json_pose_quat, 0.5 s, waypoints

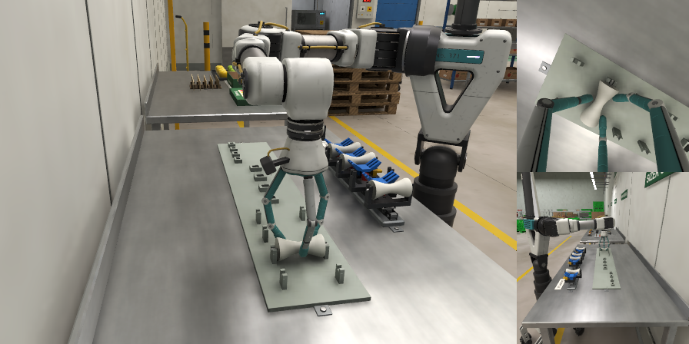R 647 -179 38, 0 0 -100, -78 -62 0, 45, tips 0 -29 199, 25 14 200, -25 14 200. Base. Camera 1272 65 438, -82 -43 -37, -47 88 2
{"arm": {"position": [0.647, -0.179, 0.038], "rotation": [0.002, -0.901, 0.433, 0.001], "gripper": 0.045, "thumb": [0.000, -0.029, 0.199], "index": [0.025, 0.014, 0.200], "middle": [-0.025, 0.014, 0.200]}, "base": [0.000, 0.000, 0.000]}

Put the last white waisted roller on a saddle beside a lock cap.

{"arm": {"gripper": 0.029, "thumb": [0.000, -0.020, 0.199], "index": [0.016, 0.009, 0.200], "middle": [-0.016, 0.009, 0.200]}}
